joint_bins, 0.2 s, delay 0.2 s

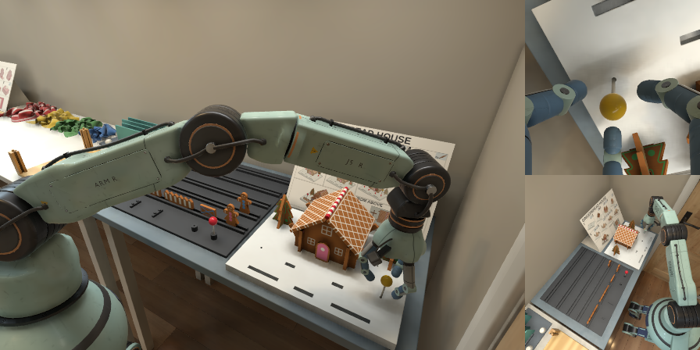R joints 67 58 44 10 74 -102, 247 -631 75, 0 0 -100, 85 53 0, 50, tips 0 -34 146, 28 16 147, -29 17 147. Torso joints 226. Base. Camera -267 -554 573, 81 33 -49, 39 -92 1

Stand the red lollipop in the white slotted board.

128 126 126 128 131 128 94 128 128 128 128 128 128 128 128 128 128 128 128 128
